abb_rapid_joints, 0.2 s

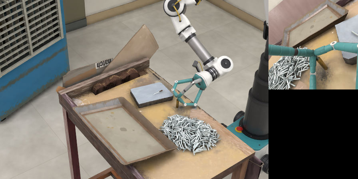R joints 61 32 -124 105 -32 -92 -82, 597 -77 54, 98 -4 -20, -19 -46 -87, 1, tips 0 -5 166, 8 5 167, -6 3 167. Torso joints 379. Camera 1634 911 1225, -50 -61 -62, -77 64 1
MoveAbsJ [61.0,31.7,-124.0,105.4,-32.0,-91.7,-82.4], vmax, fine, tool0;
g_MoveTo 0.9;
Set_thumb [0.0,-5.1,166.1];
Set_index [7.7,4.6,167.1];
Set_middle [-6.0,2.6,167.3];
Set_torso [378.7];

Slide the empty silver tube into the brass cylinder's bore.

g_MoveTo 0.0;
Set_thumb [0.0,-6.1,165.5];
Set_index [5.7,3.1,165.5];
Set_middle [-4.5,2.6,165.8];
